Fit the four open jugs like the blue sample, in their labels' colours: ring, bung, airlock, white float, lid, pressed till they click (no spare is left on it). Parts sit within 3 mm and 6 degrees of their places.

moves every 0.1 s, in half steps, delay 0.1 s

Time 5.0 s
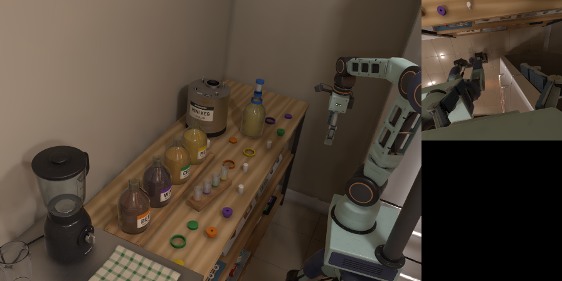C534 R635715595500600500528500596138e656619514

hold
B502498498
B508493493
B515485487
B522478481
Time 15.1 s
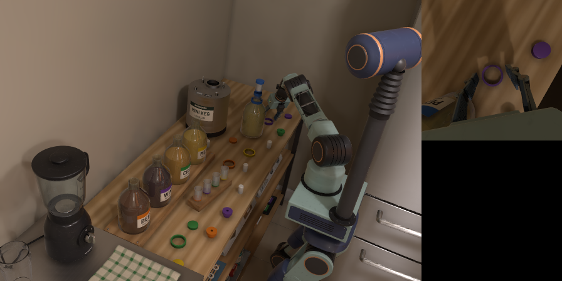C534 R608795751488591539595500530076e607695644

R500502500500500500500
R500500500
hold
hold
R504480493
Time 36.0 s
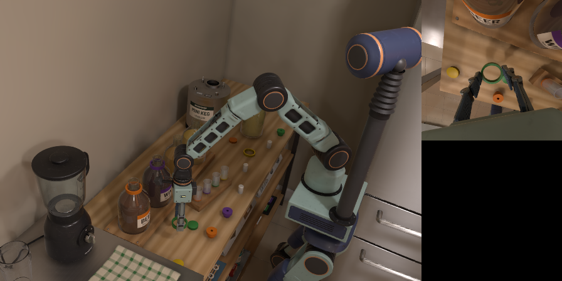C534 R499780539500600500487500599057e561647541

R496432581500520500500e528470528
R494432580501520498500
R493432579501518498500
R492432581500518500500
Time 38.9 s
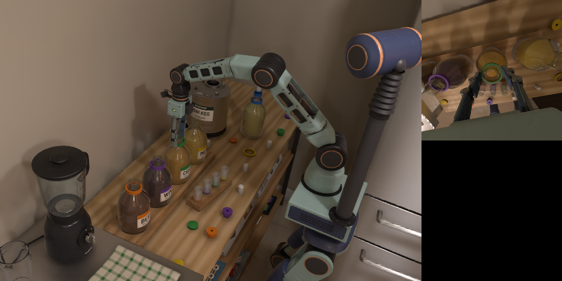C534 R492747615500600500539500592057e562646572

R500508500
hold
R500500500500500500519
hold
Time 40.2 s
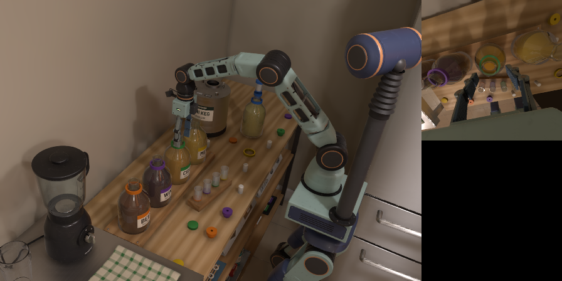C534 R498744613499600500542500591076e566642570

R595520519501522498500
R593532536499522497500
R587536549498522499500
R578538560500522500500
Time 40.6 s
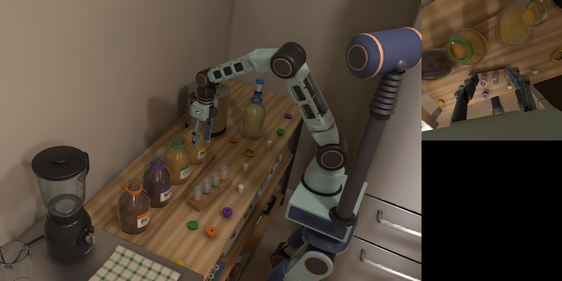C534 R518749618500600500556500583076e576634569

R573540566501522498500
R567544572501522498500
R563542574500522500500
R562542576500522500500
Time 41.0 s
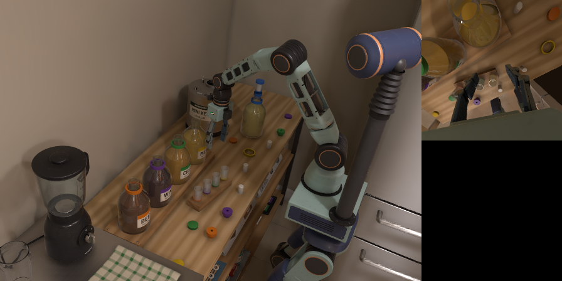C534 R534758633500600500569500572076e577635576

R562542576501522498500
R563542574501522498500e489526547
R564542573500520500500e492528549
R567544572500522500500
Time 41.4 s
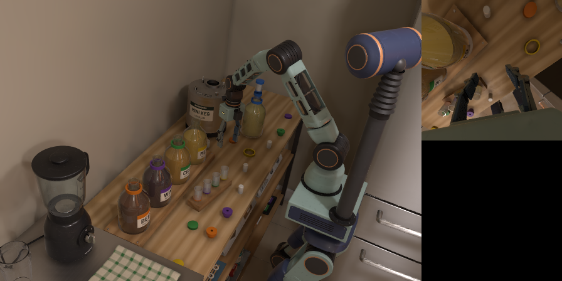C534 R547767649500600500580500560076e576639587

R570544569500522500500
R571542565502522501500
R574542564502522501500
R569542560501518498500
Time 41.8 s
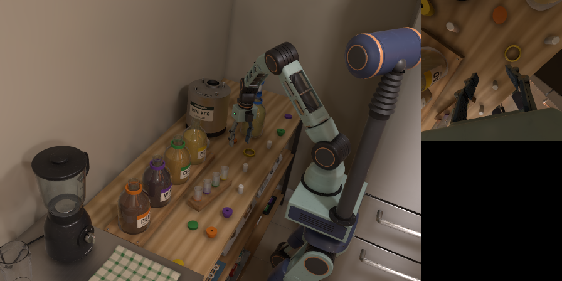C534 R563777664500600499589501546076e576646600

R562538555501512498500
R546528544502506501500
R529518529502502501500
R514510515
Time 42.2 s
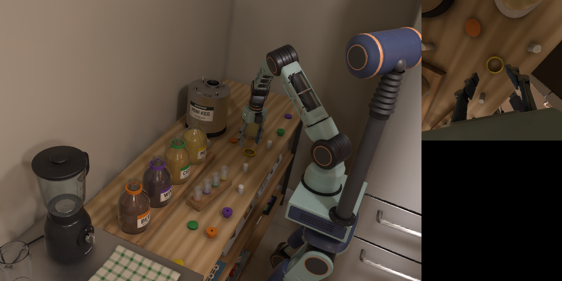C534 R575784675500600499592501539076e580653611

R505504508
hold
hold
hold
hold
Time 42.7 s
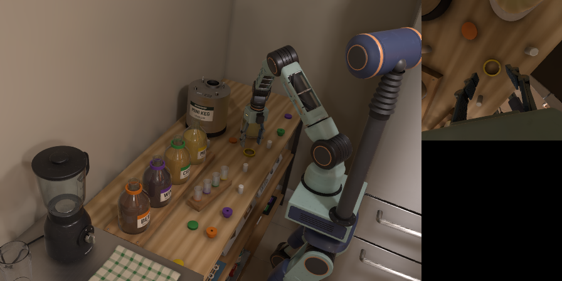C534 R577785676500600500592500539076e581654613

hold
R501524498
R501546498
R501554498
R500546500
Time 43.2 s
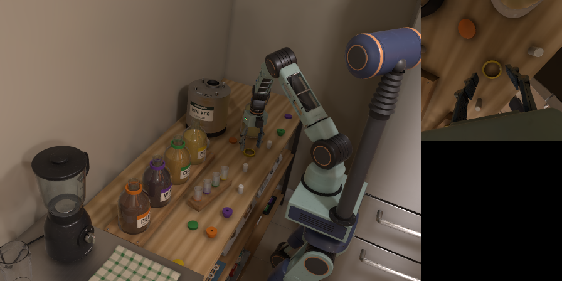C534 R577791676500600500592500539076e580657615

R500530500
R500512500500500500478
R501504498
hold
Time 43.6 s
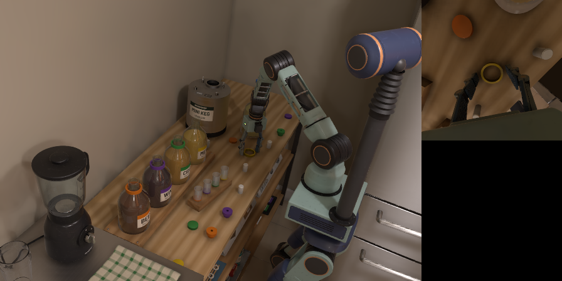C534 R577797676500600500592500539074e579661618

R500502500
hold
hold
R498478499
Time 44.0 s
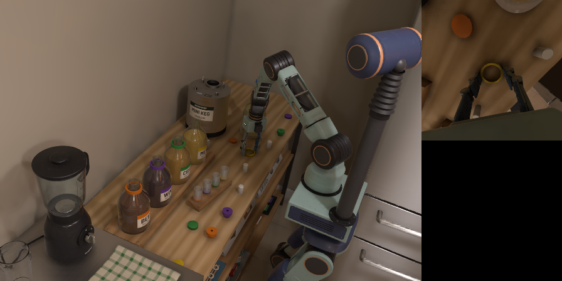C534 R577797676500600500592500539057e579661618

R490454497
R471432490500494500500
R453422481500486500500
R440418476500482500500e484460444
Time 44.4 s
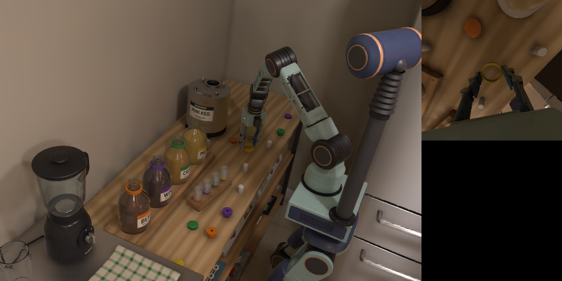C534 R572786674500600500591500542057e579655613

R434420475501482498500e484466444
R431424475498482499500e489470452
R432422474498482499500
R434424475500484500500
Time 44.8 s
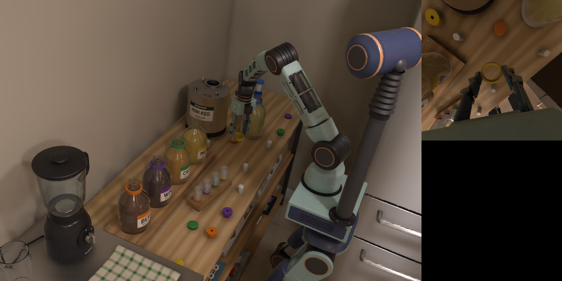C534 R558768669500600500584500554057e577647601

R434422475500484500500
R435422476500482500500
R431422475500482500500
R427426473497482501500
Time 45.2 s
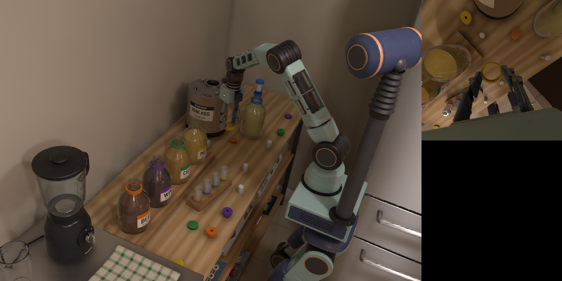C534 R543751663500600501577499564057e577642593

R424432471497482501500
R420442471500484500500
R414452468500484500500
R413468470500486500500
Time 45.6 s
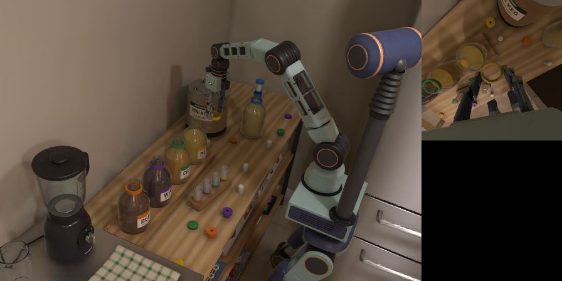C534 R526737657500600500568500573057e575641588

R419482473499488502500
R434492477
R458498485
R479500492
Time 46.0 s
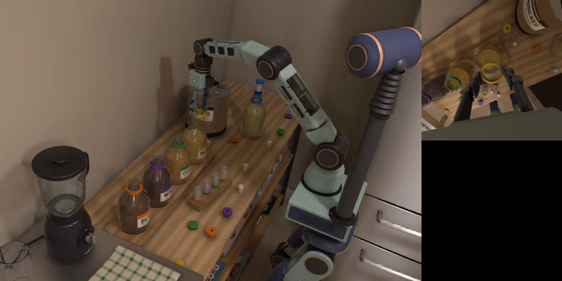C534 R510733652500600500563500578057e569646588

R490500497
hold
hold
hold
hold
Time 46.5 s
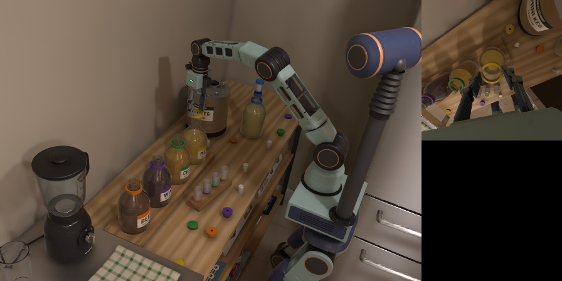C534 R508733651500600500563500578057e567647588

hold
R502518501
R504538500
R503554499
R502558501
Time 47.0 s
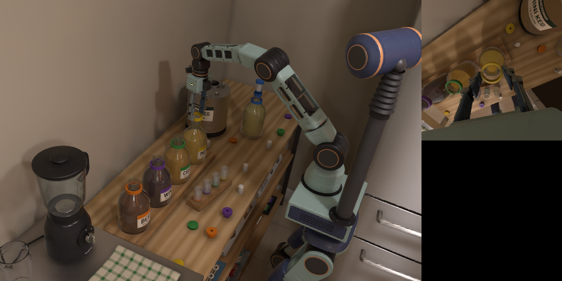C534 R509739651500600500563500578057e567647588

R500550500
R500536500
R500520500
R500510500
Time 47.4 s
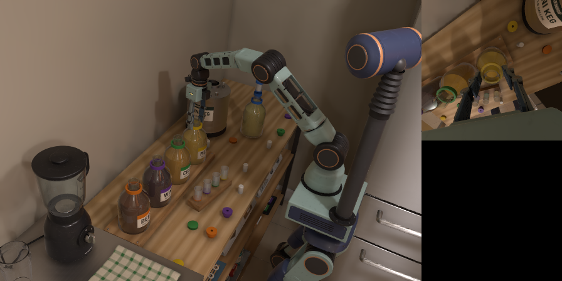C534 R509748651500600500563500578057e565650589

hold
R500500500500500500519
hold
hold
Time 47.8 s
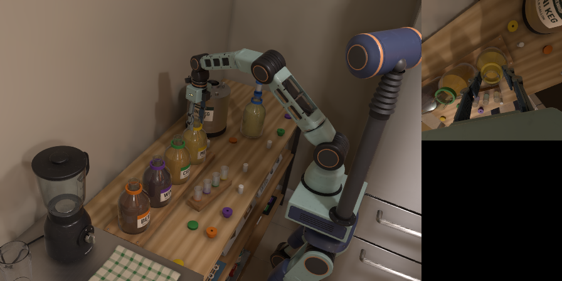C534 R509749651500600500563500578060e565650589

hold
hold
hold
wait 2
R496484502
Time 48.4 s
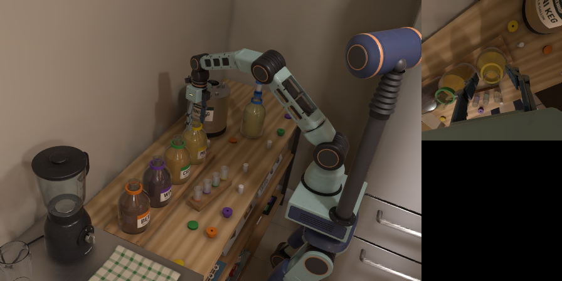C534 R509749651500600500563500578076e565650589

R490470508500502500500
R482472519503510499500
R472486528504518498500
R470502536505528499500
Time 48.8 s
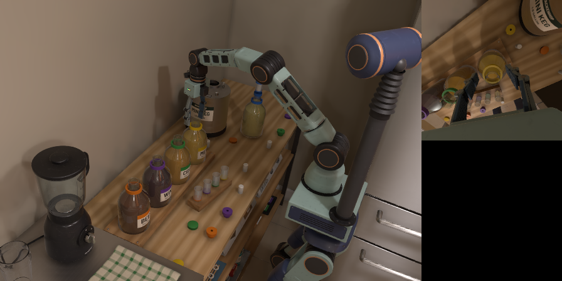C534 R506744654500600501566499575076e564651590

R474514540507534500500
R482522538508534498500
R488528540508534498500
R495532536509534501500
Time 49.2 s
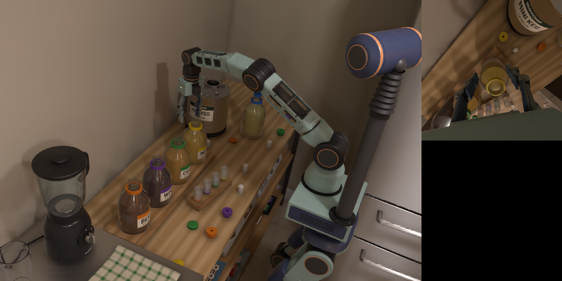C534 R501747662503600506582494556076e559661594

R502534536509536501494
R506536534509534501500e485530503
R508538533509534501500
R510538529508534502500
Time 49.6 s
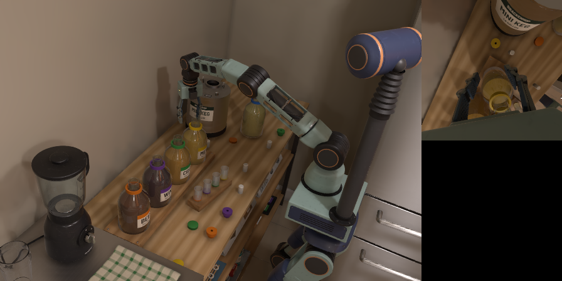C534 R502755670505599511594492532070e555669596

R512538530511536502500
R511538532511536502500
R509538531510534503500
R508536533510534503500
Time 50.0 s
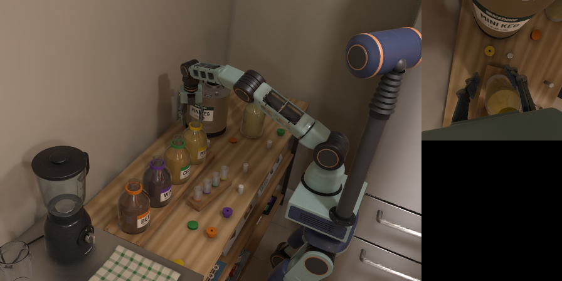C534 R504763676507598516600492506070e553674598

R507538532511534504490
R503538534511534504500
R501538533511534504500
R500536535511534504500
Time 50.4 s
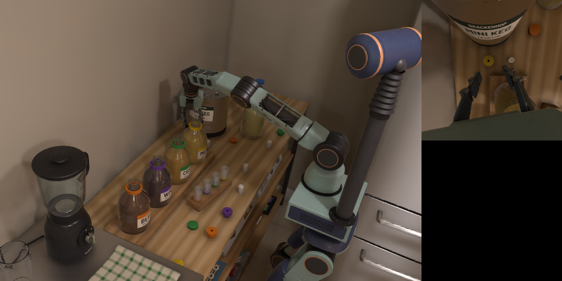C534 R505771683509597522598496479060e551681600

R500536535509530505500
R503532530505518503500
R505526524
R504516514502500501500
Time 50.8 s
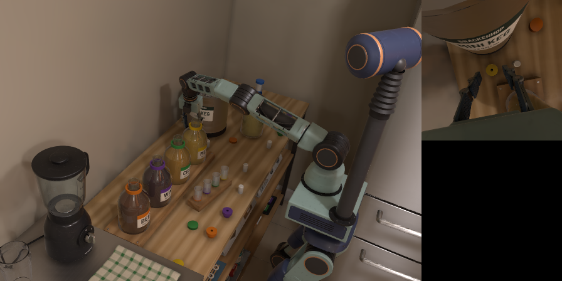C534 R506778690511596525592499462060e551692605

R501508505
R499502502
hold
hold
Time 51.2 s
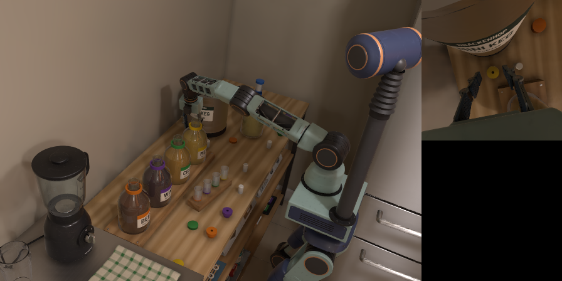C534 R506780692511596526593500462060e552694606

hold
hold
R498522499
R498546499
R499554502
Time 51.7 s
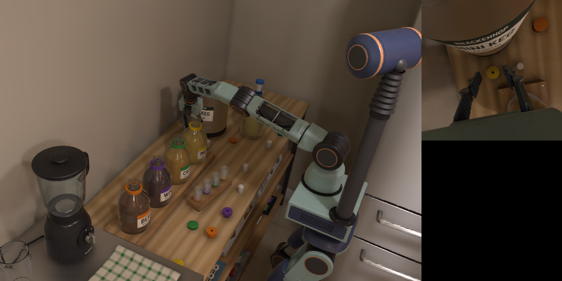C534 R506783691511596526593500462060e552695606

R501546503
R502528501
R500514500500500500472
R498504499
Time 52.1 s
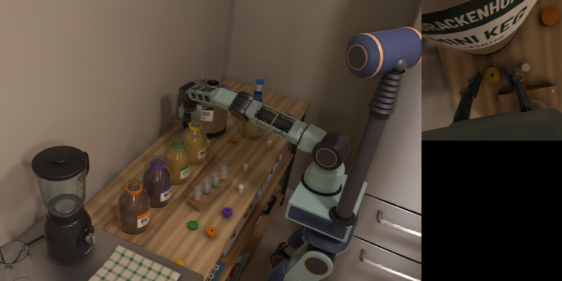C534 R506791692511596526593500462060e552701608

hold
hold
hold
hold
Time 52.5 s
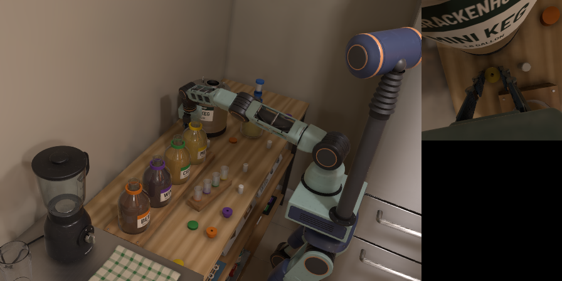C534 R506792692511596526593500462040e552702608

hold
hold
hold
R501478498
R500450493500496500500
